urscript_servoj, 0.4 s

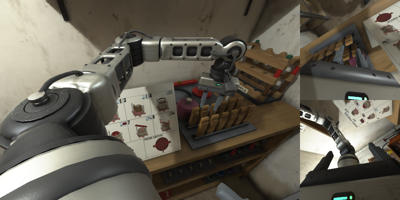R joints 55 48 -94 141 -8 12 0, 168 60 274, -25 96 11, -50 -3 -86, 110. L joints 94 51 -90 95 -87 93 -103, 473 257 210, 0 0 -100, -55 84 0, 36. Torso joints 475. Base. Head 57 38. Camera 87 73 521, 43 66 -61, 84 -54 0
servoj([0.9530, 0.8318, -1.6331, 2.4631, -0.1317, 0.2084, -0.0032]) # right
rq_move(0) # right
servoj([1.6432, 0.8939, -1.5738, 1.6550, -1.5195, 1.6187, -1.8010]) # left
rq_move(171) # left
set_torso([0.475])
set_base([0.000, 0.000, 0.0000])
set_head([0.9989, 0.6611])

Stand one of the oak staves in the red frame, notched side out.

servoj([0.9518, 0.8319, -1.6332, 2.4623, -0.1320, 0.2088, -0.0044]) # right
servoj([1.5745, 0.8911, -1.5770, 1.6583, -1.5663, 1.5662, -2.3995]) # left
